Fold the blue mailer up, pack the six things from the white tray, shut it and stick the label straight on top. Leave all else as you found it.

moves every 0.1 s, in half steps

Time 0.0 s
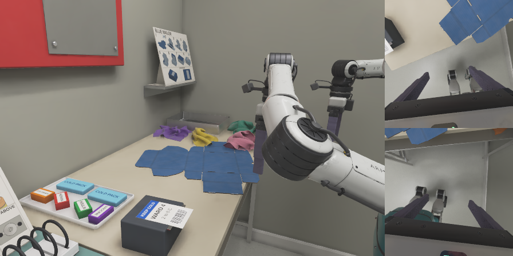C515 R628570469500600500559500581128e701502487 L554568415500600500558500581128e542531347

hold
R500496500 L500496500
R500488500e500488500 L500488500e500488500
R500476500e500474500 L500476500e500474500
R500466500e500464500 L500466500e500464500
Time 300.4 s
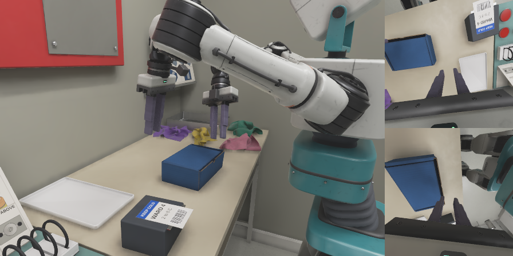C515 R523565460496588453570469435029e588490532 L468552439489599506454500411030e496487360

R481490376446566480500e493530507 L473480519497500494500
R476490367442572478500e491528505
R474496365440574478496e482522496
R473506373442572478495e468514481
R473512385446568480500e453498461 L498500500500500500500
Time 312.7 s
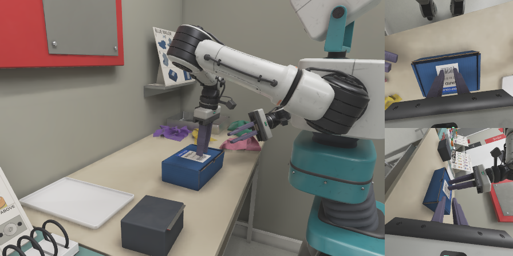C515 R539573490413527459462409519020e665530541 L510582469491599505454500411030e498493396

L469448443
L458454424
L453458417
L453460415
L453458415
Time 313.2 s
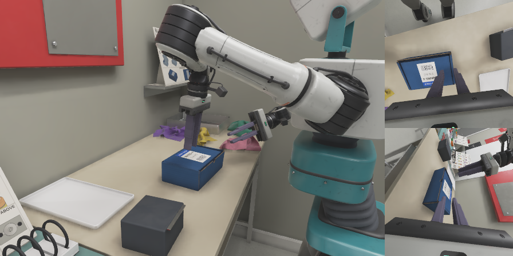C515 R539573490413527458462409519020e665530541 L499569449491599506454501411030e495488372

L455460419
L473476448
L491492481
Le503492505
hold
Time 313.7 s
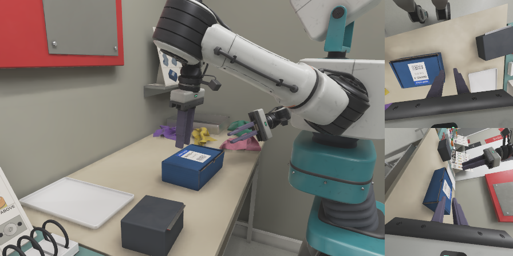C515 R539573490413527459462409519020e665530541 L493563437491599505454500411030e496487359

hold
hold
hold
R507488511500500500514
R511474520
R513470522
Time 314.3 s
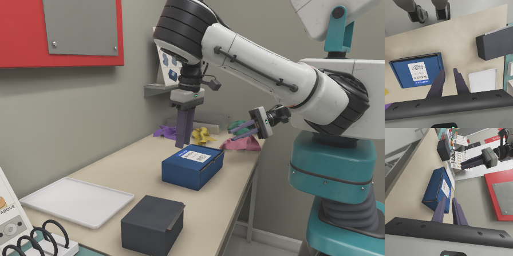C515 R540570492413527459462410520029e666526540 L493563437491599505454500411030e496487359

R513468522500498500521
R516458528
R518442543e497378490
R515454536500502502500
R506480515
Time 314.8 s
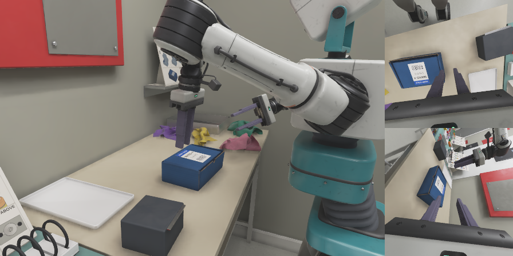C515 R544559501413528458462409519050e666501539 L493563437491599505454500411030e496487359

hold
hold
R500500500
hold
hold
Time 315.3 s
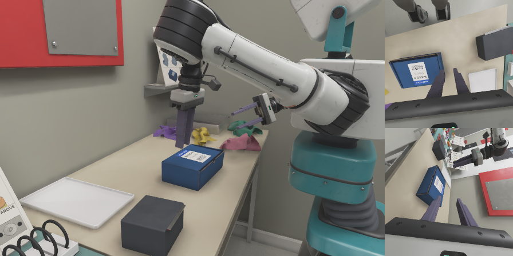C515 R544558501413527458463409519050e666500539 L493563437491599505454500411030e496487359

hold
hold
hold
hold
hold
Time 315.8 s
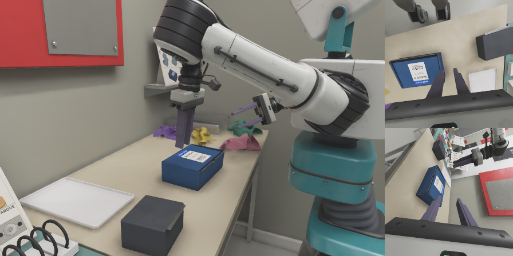C515 R544558501413527458463409519050e666500539 L493563437491599505454500411030e496487359

done
